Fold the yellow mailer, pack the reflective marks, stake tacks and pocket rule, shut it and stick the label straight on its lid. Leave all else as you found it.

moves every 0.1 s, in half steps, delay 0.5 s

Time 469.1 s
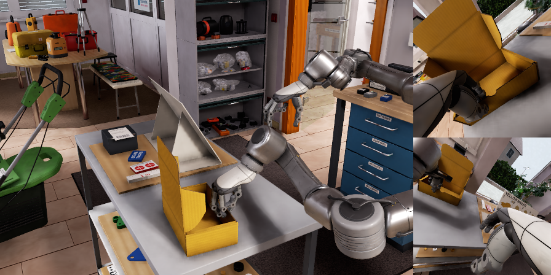C523 R563627563494600500400494499074t511506634i526597636m507596635r489543571e645592634 L510663487497600498593504536000t518455632i525440634m507440634r489457569e576628417

Lt501480491i499510496m499511495r500500497
Lt501480491
L502498495502502499500t501480491m499511495r500499497
L498498481502510499500t502479491r500499497
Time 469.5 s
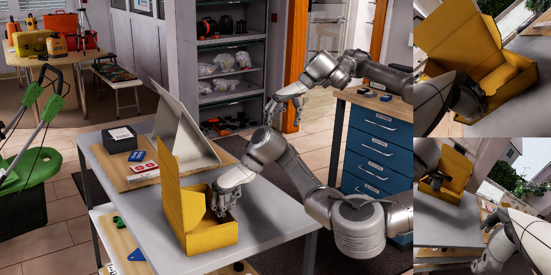C523 R563627563494600500400494499074t511506634i526597636m507596635r489543571e645592634 L510663487496600498593504536000t518455632i524439634m506440634r489456569e576628417

L492498468500518500500t502479491
L491498460500520500500t502479490r500499497
L491498460500522500500t502479490m499511494e509490452
L491498460500522500500t502479490r500499498e511490451
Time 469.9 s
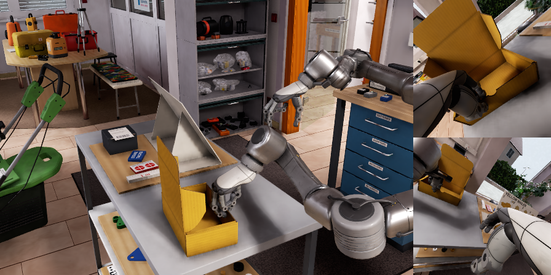C523 R563627563494600500400494499074t511506634i526597636m507596635r489543571e645592634 L510663487497600498593504536000t518454632i525440634m506440634r489456565e576628417

L491498460502522499500t502479490e512492453
L491500460502522499500t502479490i498510496
L491498460501522502500t502479490
L492498462501522502500t502479490
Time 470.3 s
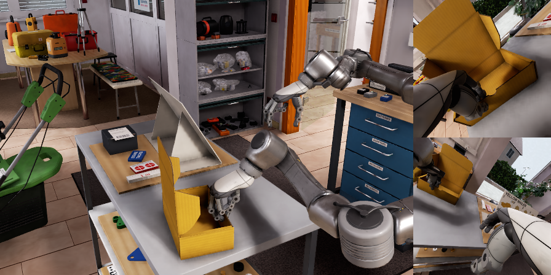C523 R563627563494600500400494499074t511506634i526597636m507596635r489543571e645592634 L508663481497600499597503524000t518454632i526440634m507441634r489455561e577627410

L491498460500522500500t502479490
L491498460500522500500t502480490
L492498464502522499500t502480490
L496498476502514499500t502480491
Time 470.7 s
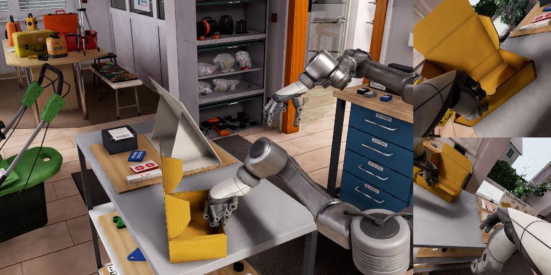C523 R563627563494600500400494499074t511506634i526597636m507596635r489543571e645592634 L506663473497600499600503507000t518454632i526440634m507441634r489454560e580625400

Lt502480491
Lt502479491
Lt502479491
Lt502479491
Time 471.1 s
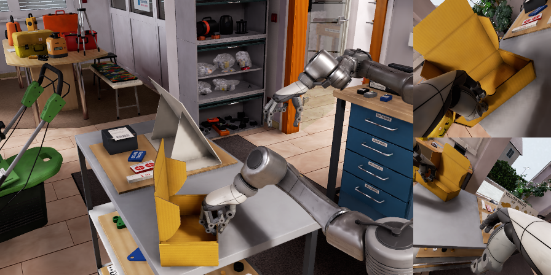C523 R563627563494600500400494499074t511506634i526597636m507596635r489543571e645592634 L504663465496600500599504490000t518454632i526440634m507441634r489454560e583624391

Lt502479490
L502498499500502500500t502479490i497511496
L501498497500508500500t502479490
L502498495500510500500t502479490
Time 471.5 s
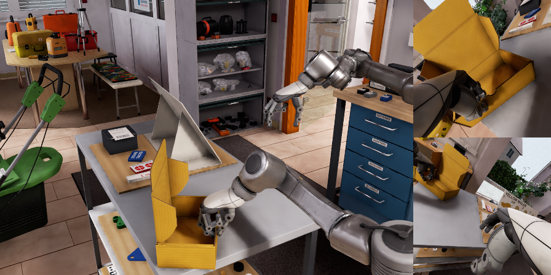C523 R563627563494600500400494499074t511506634i526597636m507596635r489543571e645592634 L503663463497600501599503486000t518454632i526440634m507441634r489454560e584623388

Lt502480490
Lt501489496i499506498m499506498
Lt500501500i500501500m500501500
Li500499500m500499500
Lt500501500
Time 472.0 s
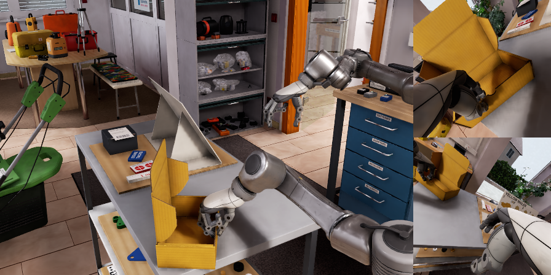C523 R563627563494600500400494499074t511506634i526597636m507596635r489543571e645592634 L503663463497600501598503483000t518454632i524439634m507441634r489454560e585623387

Li500499500m500499500
Lm500499500
Lt500503500i500497500m500497500
Li500496500m500496500
Lt499503500m500497500
Lt499505500m500498500r500501504
L502496499t499507501i501497500m500496500r500503507
L502490499t499507501m500496500r500503507
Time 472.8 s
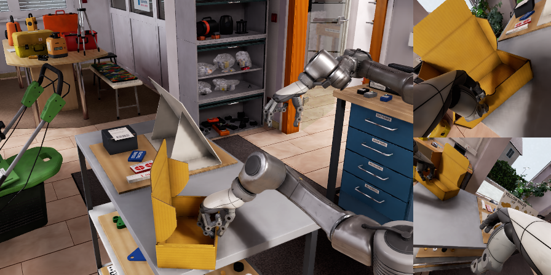C523 R563627563494600500400494499074t511506634i526597636m507596635r489543571e645592634 L503663462497600501598503481002t518456633i524437635m507439634r489454560e585623387

L502484499t499506501i501497500m500495501r500501506
L502482499t499506501i500497501m500496501r500500505
L502476499i500497501m500496501
L502464499t499505500i500495500m500495500
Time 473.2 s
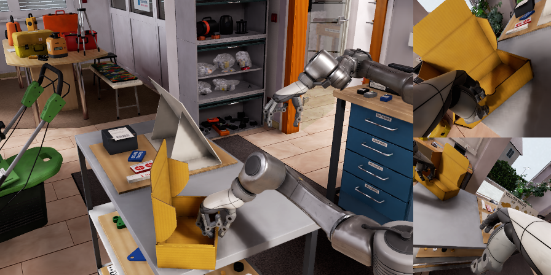C523 R563627563494600500400494499074t511506634i526597636m507596635r489543571e645592634 L503663462497600501598503482010t517461633i524434635m507435634r489455562e585623387

L504454500i500497500m500497500e494472501
L511450499500502500500t499505500i500495500m500495500
L529452500501508502500t500502500i500499500m500499500
L553460500501518502500t499504500i500496500m500496500
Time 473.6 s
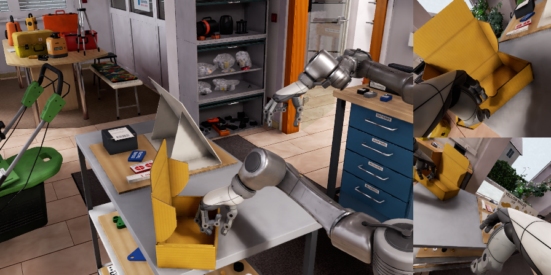C523 R563627563494600500400494499074t511506634i526597636m507596635r489543571e645592634 L503661462497600501598503481023t515469634i525430635m507430635r489457570e585622387

L579470499501524502500i500498500m500498500
L596478498501530502500t499506500i500494500m500495500
L605482498500532500500t500502500i500498500m500498500
L607482499502534499500t499504500i500496500m500496500e539480445
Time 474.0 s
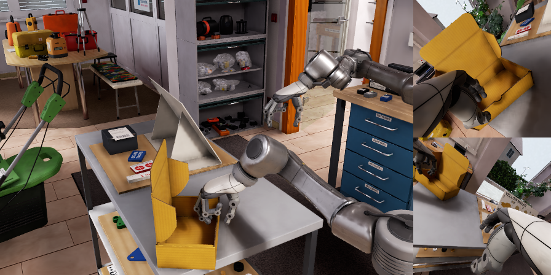C523 R563627563494600500400494499074t511506634i526597636m507596635r489543571e645593634 L504652462497600501598503480033t515473634i525425636m507424635r489457571e584617386

L607484499502534499500t500502500i500498500m500498500
L608484501502534499500t499505500i500495500m500495500
L584488501502526499500t499504500i500496500m500496500
L544492500
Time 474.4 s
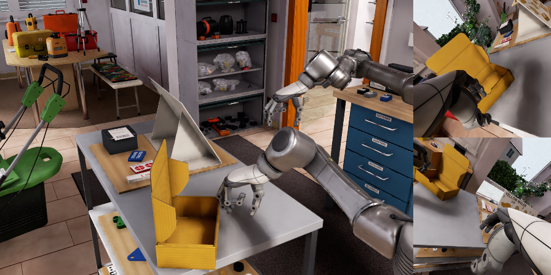C523 R563627563494600500400494499074t511506634i526597636m507596635r489543571e645593634 L521646463494600502593506462041t514478634i525421635m507421635r489457571e589614376

L513500499499504498500
Lt500501500
hold
hold
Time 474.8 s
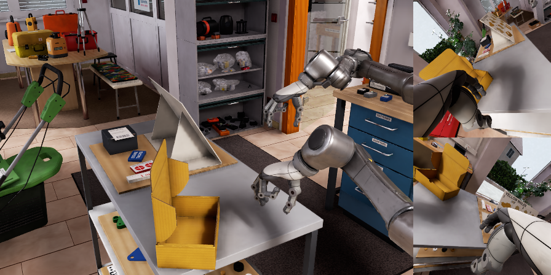C523 R563627563494600500400494499074t511506634i526597636m507596635r489543571e645592634 L543642463494600504581507442049t513481634i525417635m507417635r489457571e598610365

hold
L503496501
hold
hold
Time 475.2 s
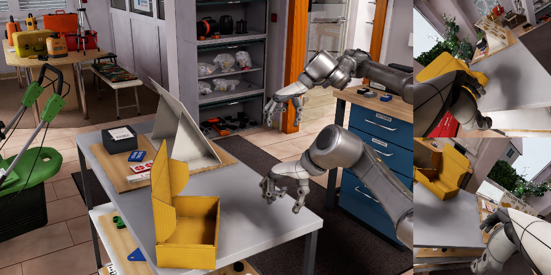C523 R563627563494600500400494499074t511506634i526597636m507596635r489543571e645592634 L546642463494600504579507439053t513484634i525415635m507415635r489457571e600609363

L502498499
hold
hold
Lt499503501i499496501m499505498
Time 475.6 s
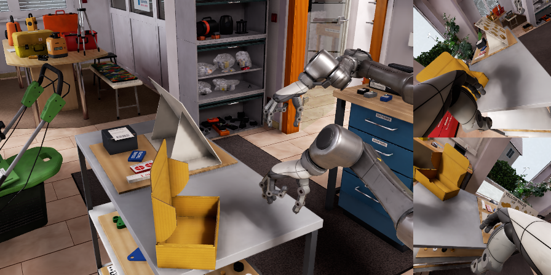C523 R563626563494600500400494499074t511506634i526597636m507596635r489543571e645592634 L546642463495600504579507439053t513484634i525415635m507415635r489457571e600609363

Lt498511501i497487501m498522487
Lt497519500i494479500m499535466
Lt497522498i494479498m500532457
Li494486498m501517463
Lm501504478
hold
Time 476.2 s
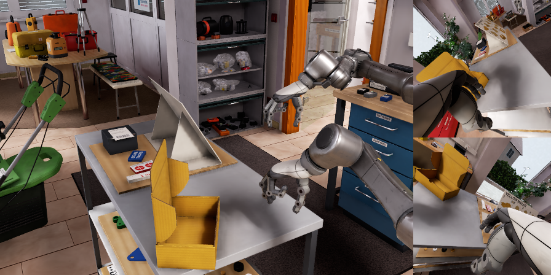C523 R563627563494600500400494499074t511506634i526597636m507596635r489543571e645592634 L546642463495600504579507439054t513486635i525412636m506417634r489457571e600609363

Lt500501500m501500495
Lt500501500m500500498
hold
hold
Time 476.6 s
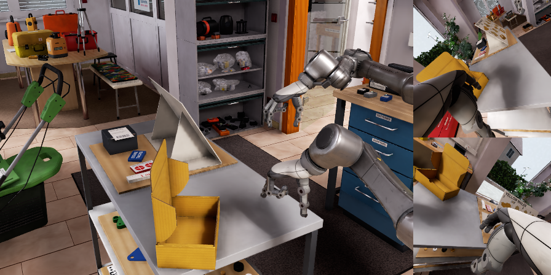C523 R563627563494600500400494499074t511506634i526597636m507596635r489543571e645592634 L546642463495600504579507439071t509508633i518389635m506453588r489457571e600609363

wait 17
B501498500
B505493502
B511485504
R500500504500500500500 B517477506
B522470507
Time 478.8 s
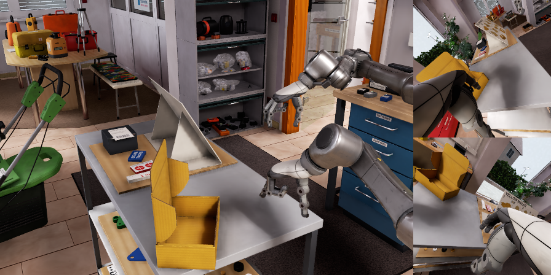C523 R563627563494600500400494499074t511506634i526597636m507596635r489543571e645592634 L546642463495600504579507439073t509510633i517388634m506453580r489457571e600609363

L501498506500500500500 B527464508
B532458510
B536453512
R501500502 B539449513
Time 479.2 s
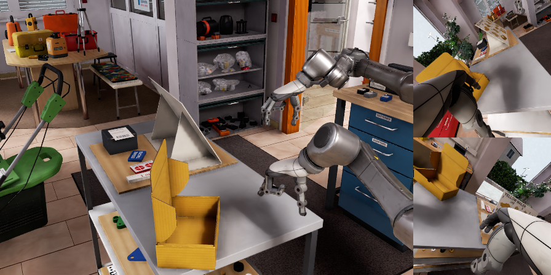C523 R560626566493600500400493498074t511506634i526597636m507596635r489543571e643592637 L544641465494600504580507440073t509510633i517388634m506453580r489457571e599609366

L501500502 B540446513
B541444513
B542443513
B542444513
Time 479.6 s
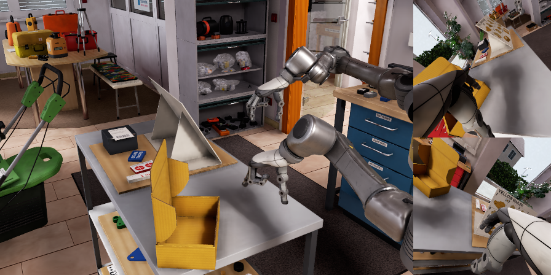C523 R548626580493600500400493496074t511506634i526597636m507596635r489543571e630592652 L534641479494600504581507442073t509510633i517388634m506453580r489457571e592609379

B541446513
B539449513
B536452512
B533455510
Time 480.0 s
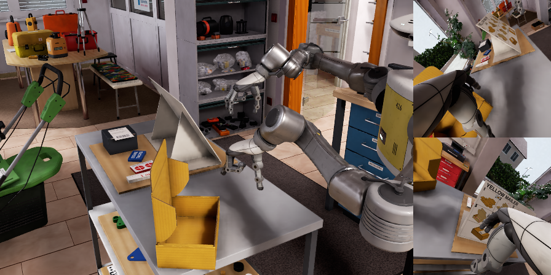C523 R530627600494600499401494492074t511506634i526597636m507596635r489543571e609592674 L520642498494600504583507445073t509510633i517388634m506453580r489457571e583609400

B530459510
B525467508
B519476505
B511485504
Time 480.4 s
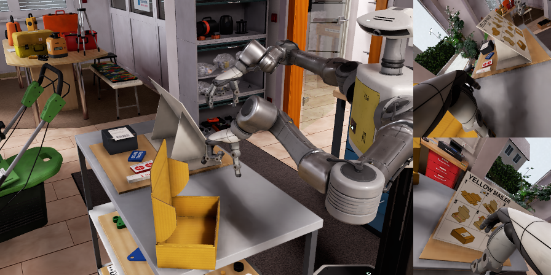C523 R513625616493600500401493488074t511506634i526597636m507596635r489543571e588593695 L507641514494600504585507448073t509510633i517388634m506453580r489457571e572609420

B504494502
hold
hold
hold
